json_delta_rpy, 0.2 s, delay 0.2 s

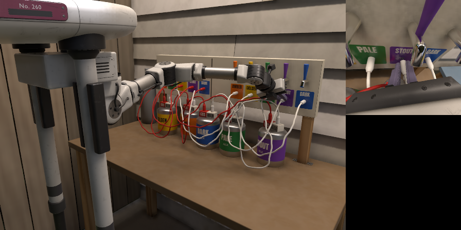R 945 -310 292, 82 -20 -53, 2 -93 37, 14. Base. Camera -214 -724 539, 71 65 -27, 67 -74 -1

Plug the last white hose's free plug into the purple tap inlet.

{"arm": {"position": {"x": 3.3, "y": -0.6, "z": 0.2}, "rotation": {"roll": -0.1, "pitch": -0.2, "yaw": 0.0}, "grip": 0.00}}
